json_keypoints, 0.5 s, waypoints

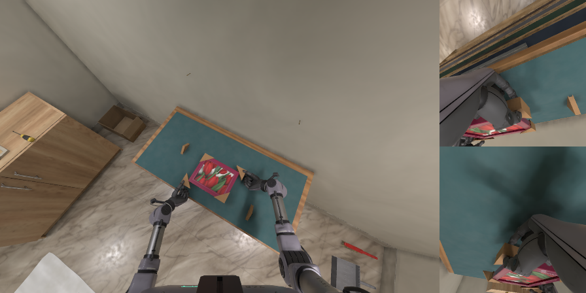R 420 -147 63, 64 77 -5, -21 11 -97, 10, tips 16 28 124, 22 60 125, 5 45 63, -12 43 56, -28 40 51. L 359 212 63, 93 -38 -3, 12 22 97, 10, tips 14 -27 124, 22 -60 125, 5 -45 62, -12 -43 56, -28 -40 51. Base. Head 0 67. Camera 218 0 956, 39 0 -92, 0 -100 0
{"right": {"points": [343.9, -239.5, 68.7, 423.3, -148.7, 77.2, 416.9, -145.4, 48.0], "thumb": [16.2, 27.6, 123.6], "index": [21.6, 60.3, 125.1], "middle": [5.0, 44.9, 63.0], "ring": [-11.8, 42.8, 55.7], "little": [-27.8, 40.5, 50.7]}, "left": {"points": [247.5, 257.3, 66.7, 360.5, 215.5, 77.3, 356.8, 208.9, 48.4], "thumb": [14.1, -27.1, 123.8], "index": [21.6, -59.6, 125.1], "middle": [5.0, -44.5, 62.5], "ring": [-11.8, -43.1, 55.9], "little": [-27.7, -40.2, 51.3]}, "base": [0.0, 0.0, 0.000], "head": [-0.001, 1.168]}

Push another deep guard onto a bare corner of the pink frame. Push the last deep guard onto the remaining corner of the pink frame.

{"right": {"points": [342.5, -234.8, 69.7, 420.9, -143.4, 73.2, 416.6, -141.2, 53.8], "thumb": [17.7, 40.1, 120.4], "index": [20.7, 48.0, 120.9], "middle": [5.0, 44.2, 63.0], "ring": [-11.7, 42.8, 55.6], "little": [-27.4, 39.8, 51.5]}, "left": {"points": [248.8, 252.7, 67.2, 361.2, 209.8, 73.0, 358.7, 205.4, 53.7], "thumb": [16.4, -40.0, 120.2], "index": [20.6, -47.3, 120.2], "middle": [5.0, -44.6, 62.5], "ring": [-11.7, -43.2, 55.9], "little": [-27.5, -40.2, 51.2]}, "base": [0.0, 0.2, 0.000]}
